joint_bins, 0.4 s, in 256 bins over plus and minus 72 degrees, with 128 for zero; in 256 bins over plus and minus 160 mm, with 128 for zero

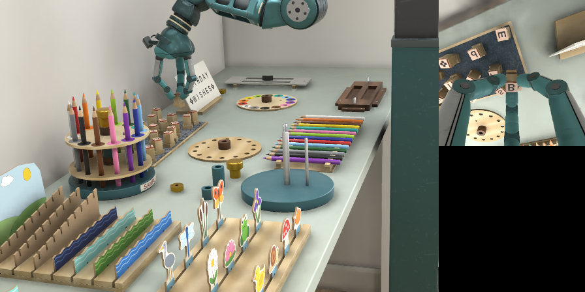R joints 8 4 100 28 -75 135, 454 1 85, 0 0 -100, -79 -61 0, 17, tips 0 -18 152, 14 8 152, -13 8 152. Torso joints 811. Base. Camera -179 1640 515, 30 -90 -31, -95 -29 -6

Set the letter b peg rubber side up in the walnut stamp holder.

135 113 146 126 120 100 3 128 128 128 128 127 128 129 128 127 128 128 128 128
